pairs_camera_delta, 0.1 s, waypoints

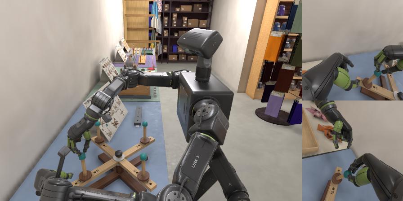R -283 204 786, -4 91 41, -83 20 -52, 8, tips 16 34 124, 23 56 125, 6 57 125, -10 40 66, -22 39 59. L -315 259 683, 11 26 96, 99 9 -14, 28, tips 15 -17 124, 15 -77 126, 6 -44 74, -10 -41 66, -21 -39 59. Base. Camera 772, 1 -91 -42

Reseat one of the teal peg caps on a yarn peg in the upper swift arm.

R: position x=+0 y=+0 z=+0 grip=-4 thumb thumb_x=+0 thumb_y=+3 thumb_z=-1 index index_x=+0 index_y=-2 index_z=-1 middle middle_x=+0 middle_y=-2 middle_z=-1 ring ring_x=+0 ring_y=+0 ring_z=+0 little little_x=+1 little_y=+0 little_z=-1 | L: position x=+0 y=+0 z=+0 rotation rx=+0.2 ry=+0.1 rz=+0.0 grip=-1 thumb thumb_x=+0 thumb_y=+0 thumb_z=+0 index index_x=+0 index_y=+0 index_z=+0 middle middle_x=+0 middle_y=+0 middle_z=+0 ring ring_x=+0 ring_y=+0 ring_z=+0 little little_x=+0 little_y=+0 little_z=+0 | base forward=+0 left=+0 turn_left=+0.0
